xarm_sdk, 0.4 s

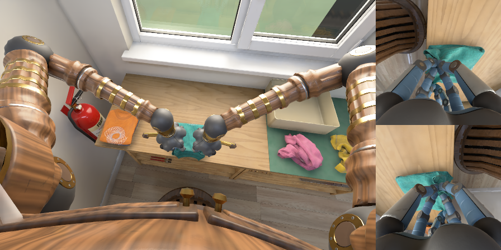R 402 -14 921, 9 10 -99, -63 78 2, 2, tips 0 -9 179, 13 -1 180, 0 13 180, -12 1 181. L 395 115 925, 8 -11 -99, 59 81 -4, 2, tips 0 5 178, 11 -2 181, -3 -16 180, -9 -4 180. Base. Camera 101 11 1710, 46 7 -88, 15 -99 0
right.set_servo_cartesian([402.2, -14.4, 920.9, 178.7, 7.6, -141.2])
right.set_gripper_position(9)
right.move_thumb(0.0, -8.7, 179.1)
right.move_index(12.8, -0.6, 179.9)
right.move_middle(-0.1, 13.0, 180.1)
right.move_ring(-11.7, 0.5, 180.5)
left.set_servo_cartesian([395.2, 114.7, 924.6, -177.8, 7.5, 144.2])
left.set_gripper_position(7)
left.move_thumb(0.0, 5.4, 178.3)
left.move_index(10.7, -2.2, 180.5)
left.move_middle(-3.3, -15.9, 179.6)
left.move_ring(-8.9, -3.6, 180.4)
base.move(0.0, 0.0, 0.0)

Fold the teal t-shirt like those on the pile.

right.set_servo_cartesian([389.9, -17.0, 888.9, 179.3, 7.2, -140.6])
right.set_gripper_position(0)
right.move_thumb(0.0, 18.3, 159.9)
right.move_index(-26.3, -0.1, 149.7)
right.move_middle(0.2, -27.2, 149.8)
right.move_ring(28.7, 0.0, 149.2)
left.set_servo_cartesian([382.8, 115.5, 891.9, -178.4, 6.8, 144.1])
left.set_gripper_position(0)
left.move_thumb(0.0, -20.0, 160.1)
left.move_index(-30.6, 0.3, 148.1)
left.move_middle(0.2, 22.3, 151.1)
left.move_ring(30.9, 0.0, 147.4)
